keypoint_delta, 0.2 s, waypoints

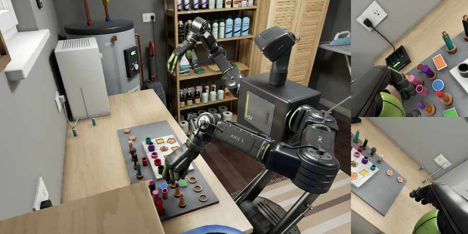R 23 379 1153, 0 100 1, -91 0 -42, 96, tips 15 -12 123, 21 106 124, 4 106 125, -13 107 122, -28 104 102. L -13 575 599, -1 100 -1, 94 1 34, 24, tips 15 -27 124, 23 -66 125, 7 -67 125, -10 -40 66, -21 -39 59. Camera 674, -2 49 87, 100 3 0

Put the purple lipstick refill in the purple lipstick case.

R500500500501500500501500500 L501516501504501502495501499t500501500i500500500m500500500r500500500l500500500
